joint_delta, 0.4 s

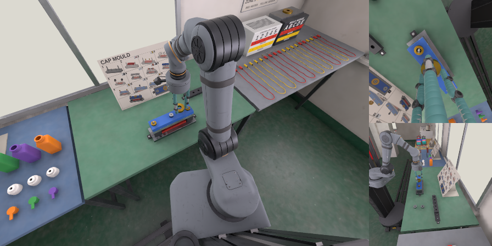R joints -8 -11 11 118 -16 58 64, 492 121 157, 0 0 -100, -87 -50 0, 50. Torso joints 722. Base. Head -8 57. Camera 10 159 743, 54 -7 -84, -13 -99 0

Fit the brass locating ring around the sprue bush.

R448490512507511476566493
